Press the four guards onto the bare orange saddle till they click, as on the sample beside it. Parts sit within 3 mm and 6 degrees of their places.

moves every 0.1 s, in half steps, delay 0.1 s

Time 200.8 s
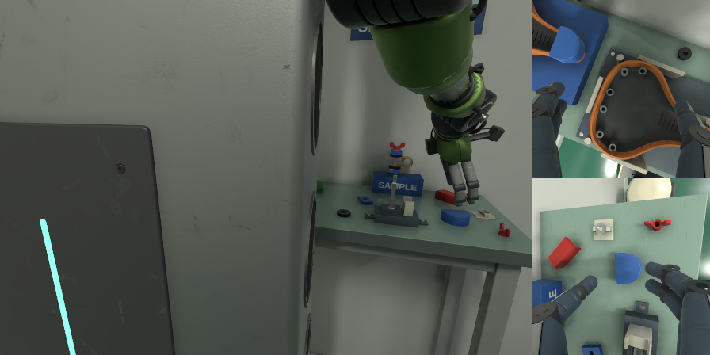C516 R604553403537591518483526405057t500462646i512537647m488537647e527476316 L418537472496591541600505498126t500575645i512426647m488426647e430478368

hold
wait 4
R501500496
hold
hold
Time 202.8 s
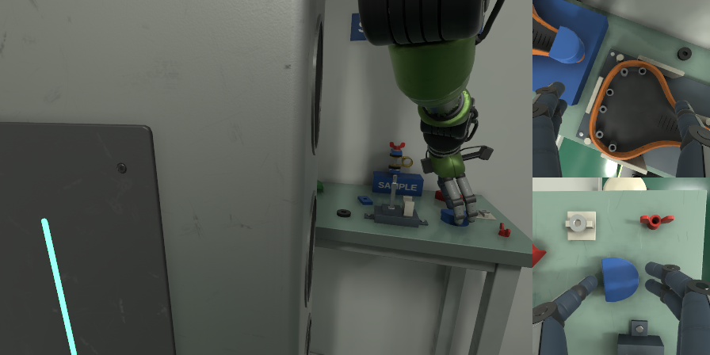C516 R606567404534594494481500402058t500462646i512537647m488537647e538478327 L418537472496591541600505498126t500575645i512426647m488426647e430478368

hold
hold
hold
Rt500508500i500492500m500492500
Rt500512500i500488500m500488500
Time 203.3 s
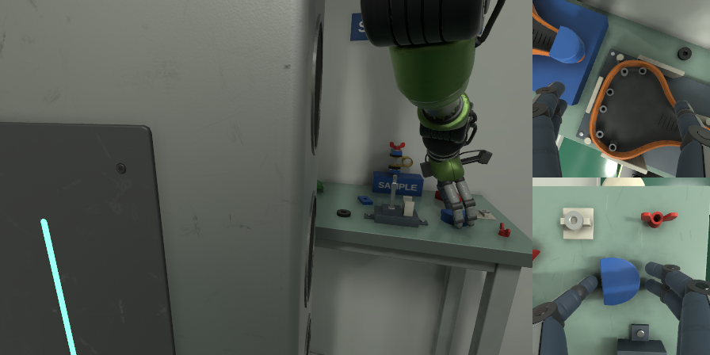C516 R606568404533594493481500402055t500463646i512535647m488536647e538478327 L418537472496591541600505498126t500575645i512426647m488426647e430478368

Rt500512500i500488500m500488500
Rt500511500i500489500m500488500
Rt500504499i500497499m500497499
Rt500510496i500493497m500493497
R500502500t500515494i500489496m500489496
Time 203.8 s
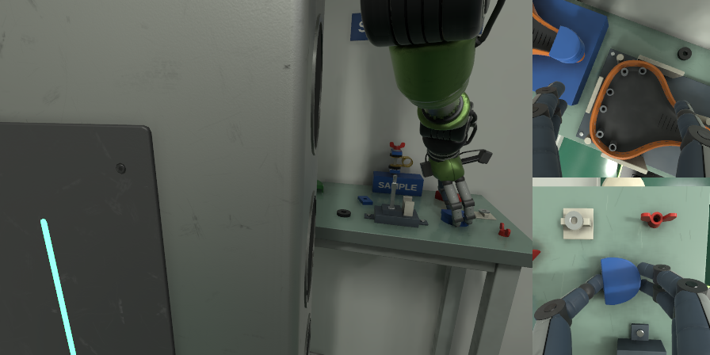C516 R606568404533594493481500402039t500471646i512527647m488528647e538478327 L418537472496591541600505498126t500575645i512426647m488426647e430478368

hold
R501496498t500515496i500487497m500488497
R499488498m500487497
R496474499500498500500
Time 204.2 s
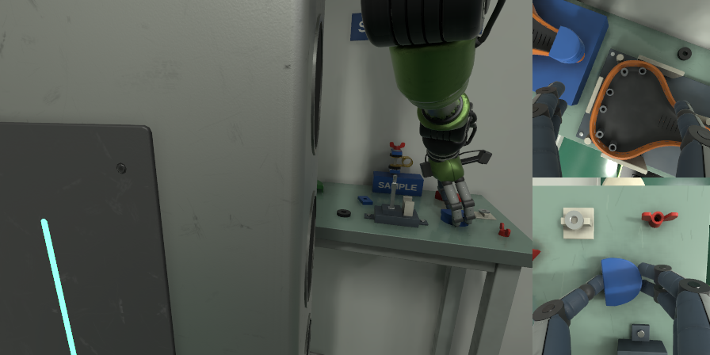C516 R606568404533594493481500402037t500473645i512527646m488528646e538478327 L418537472496591541600505498126t500575645i512426647m488426647e430478368

R492454500500494500500
R485430502500490500500
R474406503500484500500
R461392508500476500500
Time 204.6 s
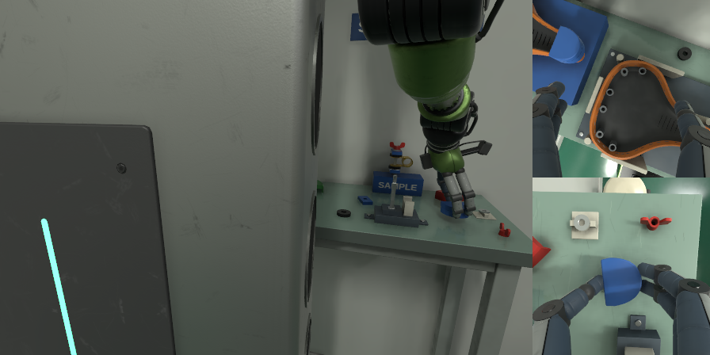C516 R605562404534594494483500401037t500473645i512527646m488527646e536478325 L418537472496591541600505498126t500575645i512426647m488426647e430478368

R447386512500470500500
R431396518500466500500
R413416524500464500500
R395442527500462500500
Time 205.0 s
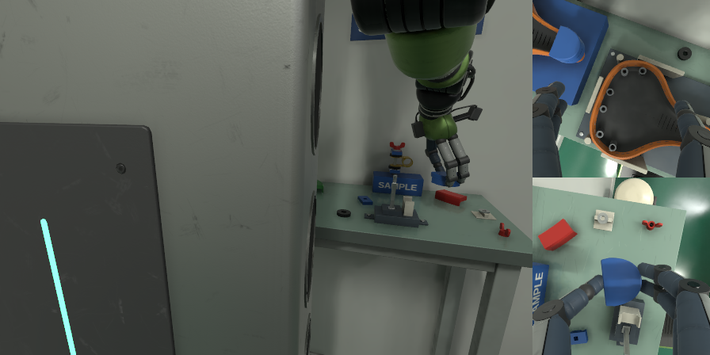C516 R597544407535594499498500400037t500473645i512527646m488527646e532477317 L418537472496591541600505498126t500575645i512426647m488426647e430478368

R381466534500460500500
R372484536500460500500
R365494538499460502500
R363498537499460502500
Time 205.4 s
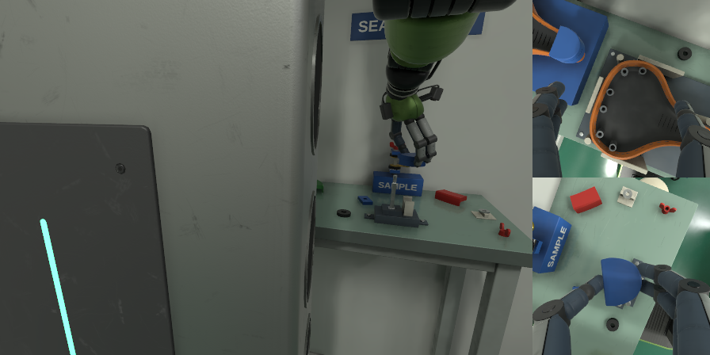C516 R579536412535594507520499402037t500473645i512527646m488527646e534476310 L418537472496591541600505498126t500575645i512426647m488426647e430478368

R361500539499460502500
R361500539502460501500
R361502539502460501500
R363500539501460502500
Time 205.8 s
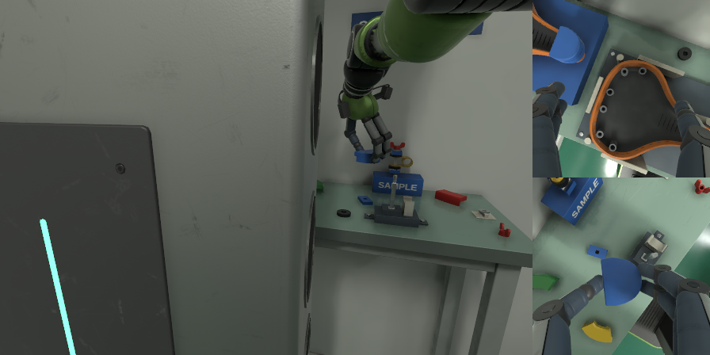C516 R556536419532594514542499409037t500473645i512527646m488527646e541476309 L418537472496591541600505498126t500575645i512426647m488426647e430478368

R361502539499460502500
R361500539499460502500
R361500539499458502500
R362500541499458502500
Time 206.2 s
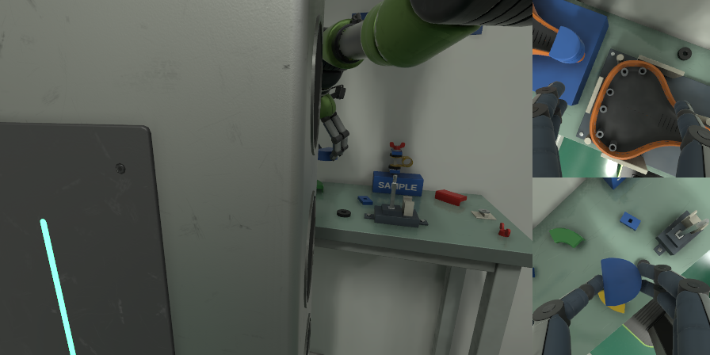C516 R533536425529594521561499421037t500473645i512527646m488527646e545477315 L418537472496591541600505498126t500575645i512426647m488426647e430478368

R362500541499458502500
R360500541500460500500
R361500539500460500500
R363502537501460502500
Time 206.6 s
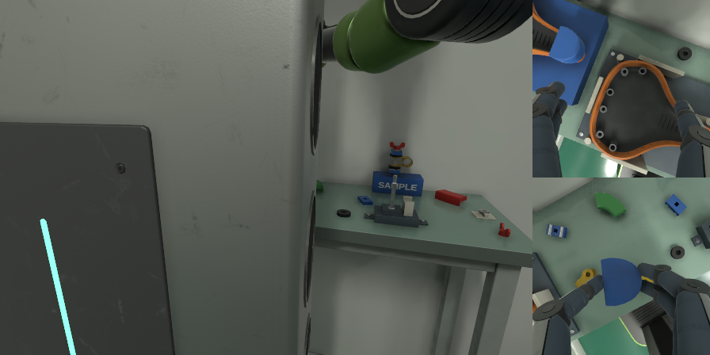C516 R510536432523594527578498437037t500473645i512527646m488527646e544478327 L418537472496591541600505498126t500575645i512426647m488426647e430478368

R368508536501460502500
R381516534499462502500 L501498498
R397526530499466502500
R421530522499472502500
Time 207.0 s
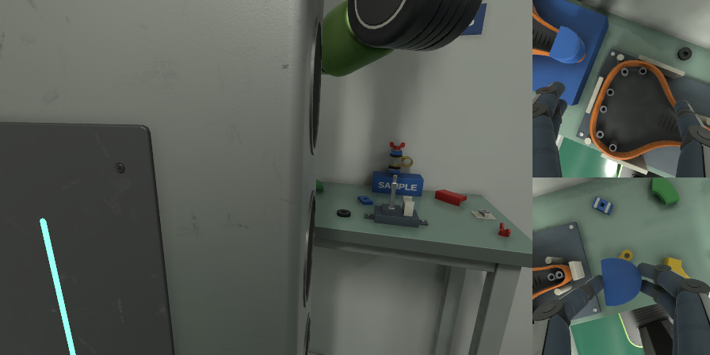C516 R488538438517593531590498456037t500473645i512527646m488527646e538478339 L418537472496591541600505498126t500575645i512426647m488426647e430478368

R446532514501480502500
R471524507502488501500
R487514501
R497504497500496500500
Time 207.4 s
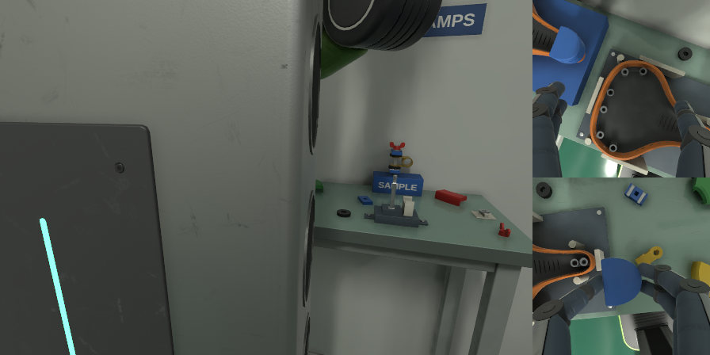C516 R477543442513593533595498469037t500473645i512527646m488527646e533477346 L418537472496591541600505498126t500575645i512426647m488426647e430478368

R501500498499498502500
hold
hold
hold
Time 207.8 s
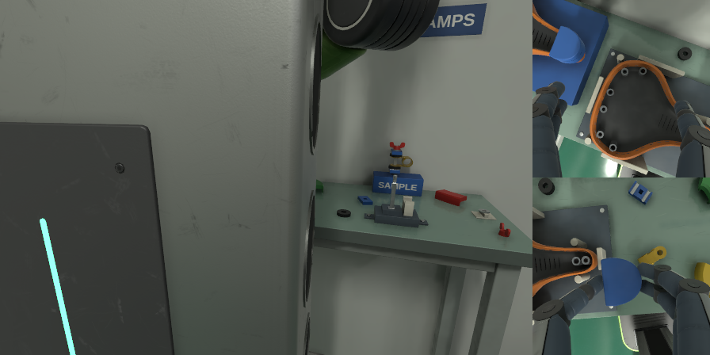C516 R477543442512593533595499470037t500473645i512527646m488527646e533477346 L418537472496591541600505498126t500575645i512426647m488426647e430478368

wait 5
R498498501
R492500506
R481504516
R472506526501502498500
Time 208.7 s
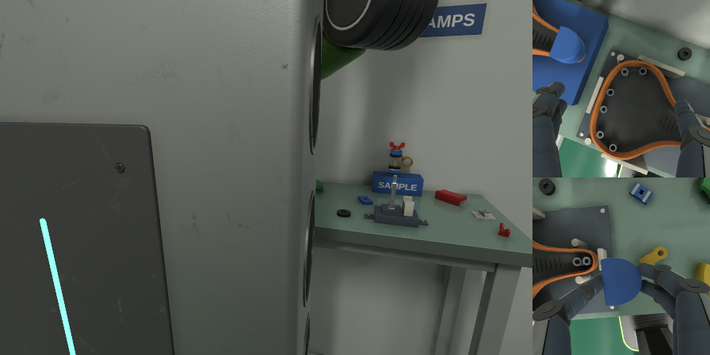C516 R476543442512594533595499470037t500473645i512527646m488527646e533477347 L418537472496591541600505498126t500575645i512426647m488426647e430478368

R464510534
R458510538
R458514538
R461516535
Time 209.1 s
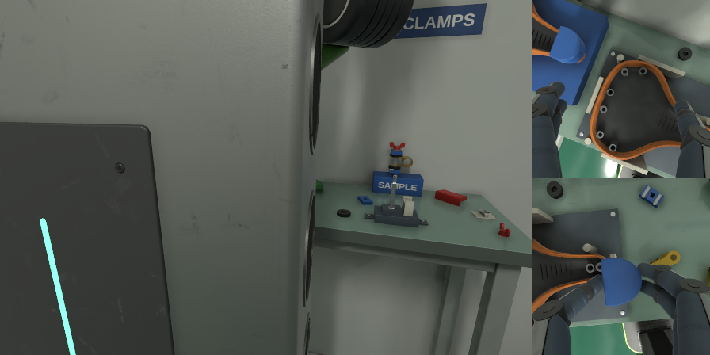C516 R471545448513593533595498469037t500473645i512527646m488527646e528475353 L418537472496591541600505498126t500575645i512426647m488426647e430478368

R470520525500502500500
R481522518
R490524508
R497524503
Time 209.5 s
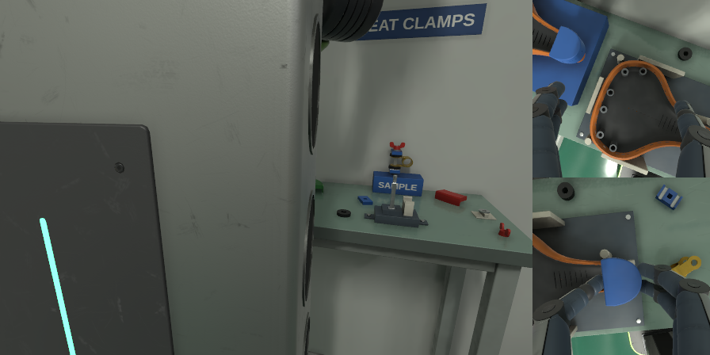C516 R465549453513593533595498468037t500473645i512527646m488527646e522472361 L418537472496591541600505498126t500575645i512426647m488426647e430478368

R500522500
R502518499
R502512499
hold
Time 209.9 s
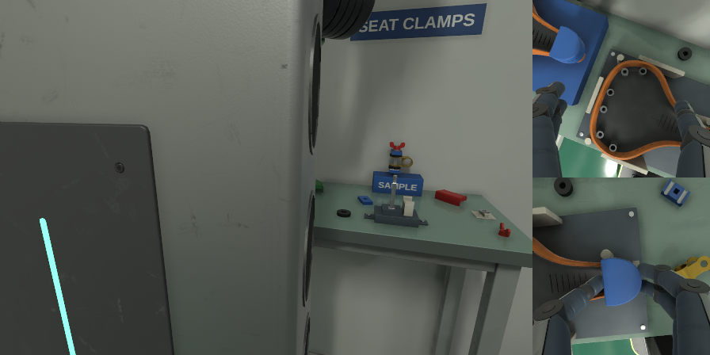C516 R464552454513593533595498468037t500473645i512527646m488527646e521471363 L418537472496591541600505498126t500575645i512426647m488426647e430478368

R501502498
hold
hold
hold
Rt500511498i500490498m500491498
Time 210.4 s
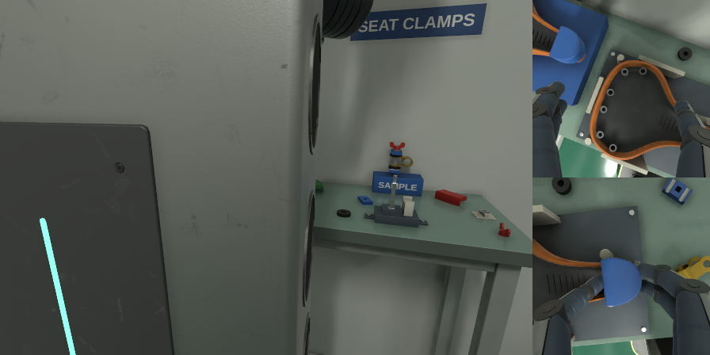C516 R464554454513593533595498468037t500473645i512527646m488527646e521471363 L418537472496591541600505498126t500575645i512426647m488426647e430478368

Rt500504499i500497499m500497499
Rt500499500i500501500m500501500
Rt500498500i500502500m500502500
Rt500497500i500503500m500503500
Rt500496500i500504500m500504500
Rt500494500i500505500m500505500
hold
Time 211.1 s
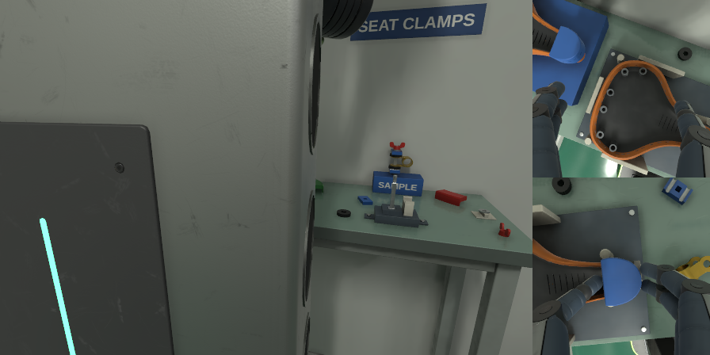C516 R464554454513593533595498468046t500468645i512531647m488532646e521471363 L418537472496591541600505498126t500575645i512426647m488426647e430478368

hold
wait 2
R502496499
R502490499
R503476497
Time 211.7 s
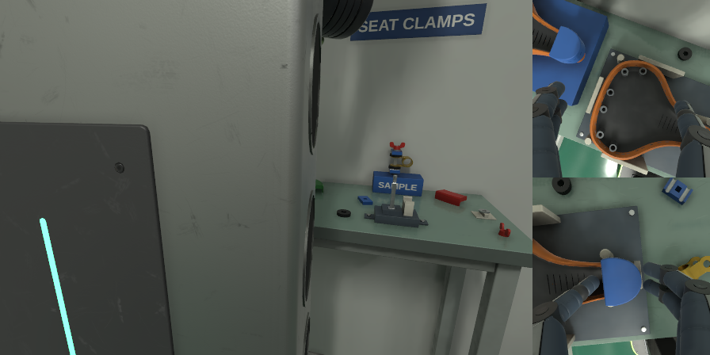C516 R464554454513593533595498468053t500465645i512534647m488534646e521471363 L418537472496591541600505498126t500575645i512426647m488426647e430478368

R501466498
R491464504
R480474511
R471484517
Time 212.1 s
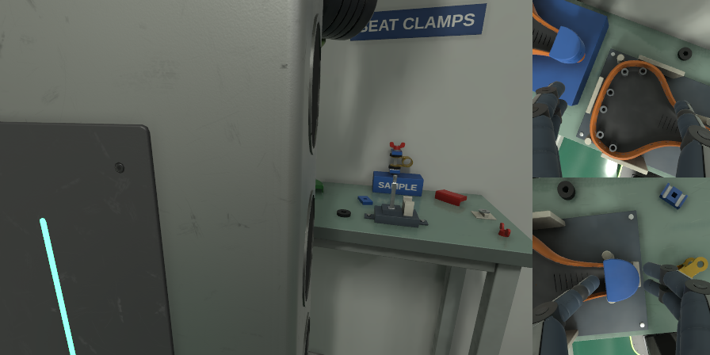C516 R464549454513593533595498468053t500465645i512534647m488534646e521472362 L418537472496591541600505498126t500575645i512426647m488426647e430478368

R465492524
R465498522
R468502518
R483518508
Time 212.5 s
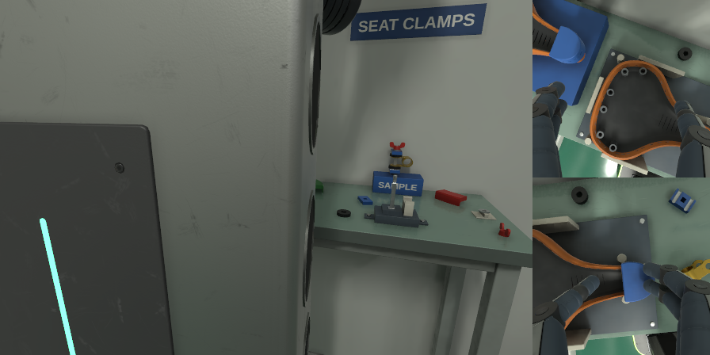C516 R458548458513593533595498468053t500464645i512534647m488534646e516468368 L418537472496591541600505498126t500575645i512426647m488426647e430478368

R496532499
R506544491
R511554489m500497501
R511554489m500495503
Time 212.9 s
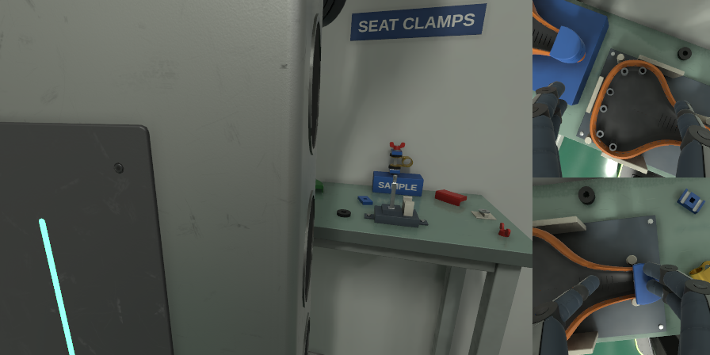C516 R456549459514593534595497468055t500464645i512534647m488538644e514466370 L418537472496591541600505498126t500575645i512426647m488426647e430478368

R511548489
R506524491m500494506
R502502494m500494507
R504492493m500495507
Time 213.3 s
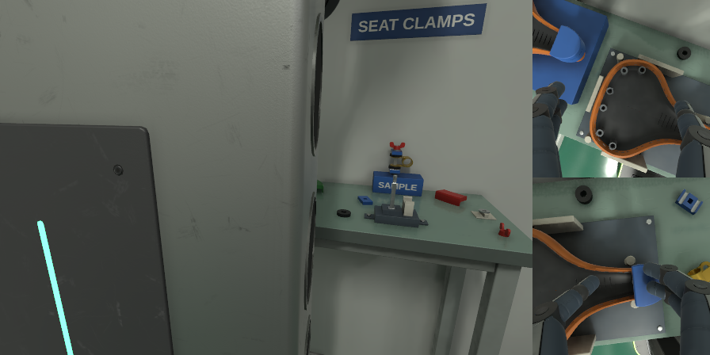C516 R457550459516593533595495468054t500464645i512534647m488537642e512464372 L418537471496591541600505498126t500575645i512426647m488426647e430478368

R511488491m500495505
R525490484m500494503
R535494476
R541496470
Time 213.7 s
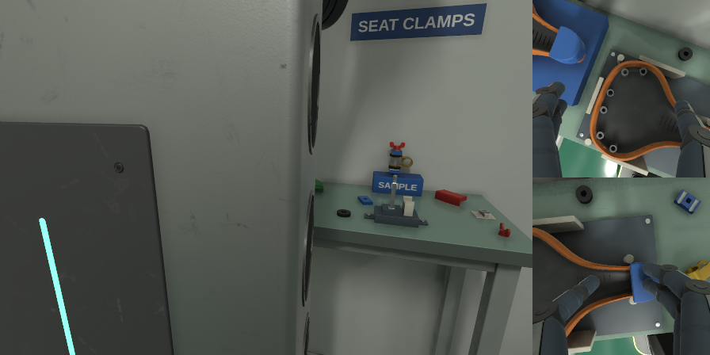C516 R458548458514594532595496468051t500464645i512534647m488531649e517469367 L418537472496591541600505498126t500575645i512426647m488426647e430478368

R542502468m500501499
R532518475m500503498
R518534486t500504500i500496500m500495498
R507534496t500505500i500495500m500494498
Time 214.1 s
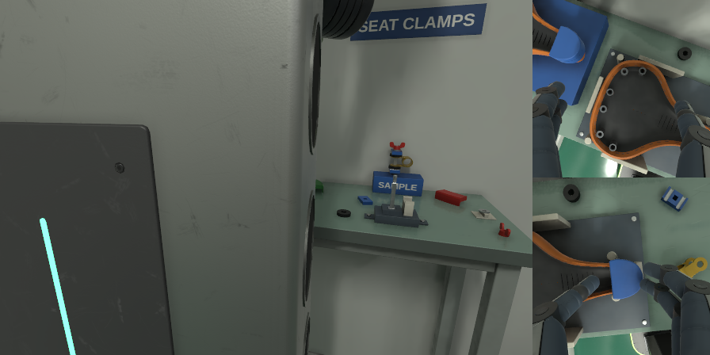C516 R464549454513593533595498468051t500465645i512534647m488531648e521471362 L418537472496591541600505498126t500575645i512426647m488426647e430478368

R502526499i500495500m500495499
Rt500505500i500495500m500498499
Rt500505500i500495500
Rt500508498i500494499m500491498
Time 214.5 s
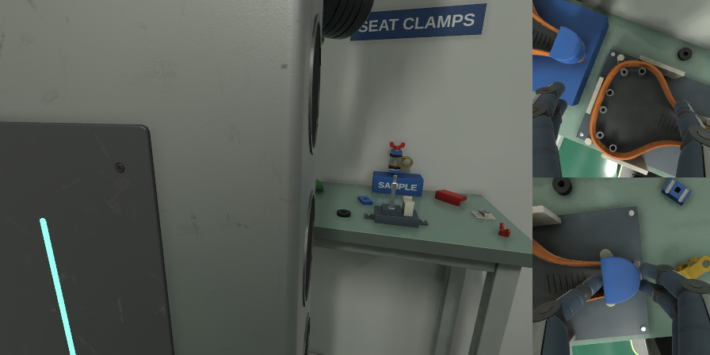C516 R464553454513593533595498468041t500470645i512529647m488527647e521471363 L418537472496591541600505498126t500575645i512426647m488426647e430478368

R503500497t500524491i500481494m500477493
Rt500529488i500477492m500474491
Rt500524491i500481494m500478493
Rt500512497i500491498m500489497
R501500498t500499500i500500501m500500501
Rt500498500i500502500m500502500
Rt500497500i500503500m500503500
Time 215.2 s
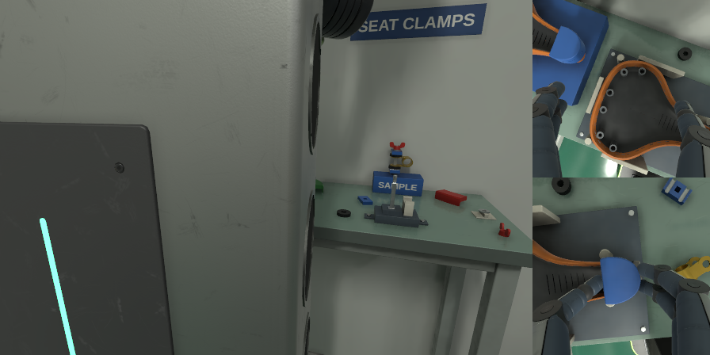C516 R464553454513593533595498468039t500471645i512528647m488527647e521471363 L418537472496591541600505498126t500575645i512426647m488426647e430478368

Rt500497500i500504499m500503499
Rt500495501i500505500m500507500
Rm500505500
hold
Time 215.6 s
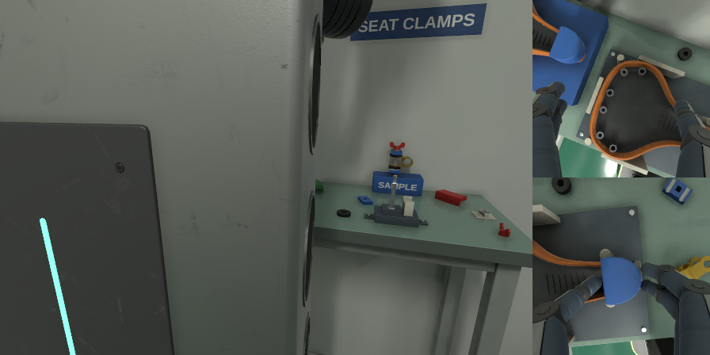C516 R464554454513593533595498468048t500467645i512532646m488532647e520471363 L418537472496591541600505498126t500575645i512426647m488426647e430478368

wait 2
R503496497
R503492497
R502482499
R501470498
